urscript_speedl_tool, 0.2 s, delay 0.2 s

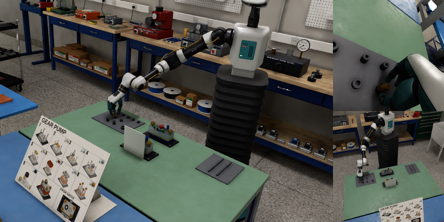R -236 865 1747, 0 100 0, -80 0 -61, 14, tips 15 26 124, 15 67 125, 6 43 74, -10 41 66, -21 39 59. Base. Camera 905, 4 43 90, 100 -9 0

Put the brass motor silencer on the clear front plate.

speedl(in_tool([0.000, 0.000, 0.000, 0.00, 0.00, 0.00]), a=5)
rq_move(238)
set_thumb([0.000, 0.000, 0.000])
set_index([0.000, 0.000, 0.000])
set_middle([0.000, 0.000, 0.000])
set_ring([0.000, 0.000, 0.000])
set_little([0.000, 0.000, 0.000])
set_base([0.000, 0.000, 0.00])
